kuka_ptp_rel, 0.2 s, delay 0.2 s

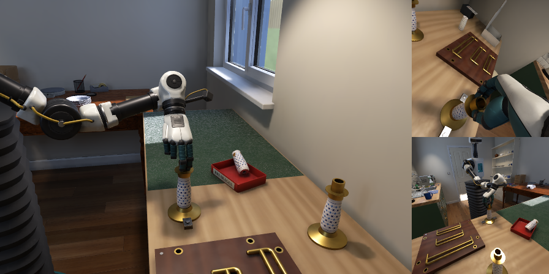R joints 45 3 58 -36 -108 95, 544 -364 163, 0 0 -100, -29 -96 0, 22, tips 15 28 124, 24 65 125, 6 65 125, -10 43 56, -22 42 51. Torso joints 413. Base. Camera 240 -1007 526, 47 80 -37, 87 -49 2

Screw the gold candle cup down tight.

PTP_REL {A1 -2.23, A2 0.02, A3 4.06, A4 -0.33, A5 2.11, A6 -6.11}
GRIP(23.7)
SET_thumb({thumb_x -1.9, thumb_y -10.9, thumb_z 2.0})
SET_index({index_x 1.3, index_y 7.3, index_z 1.2})
SET_middle({middle_x 0.0, middle_y 6.4, middle_z 1.1})
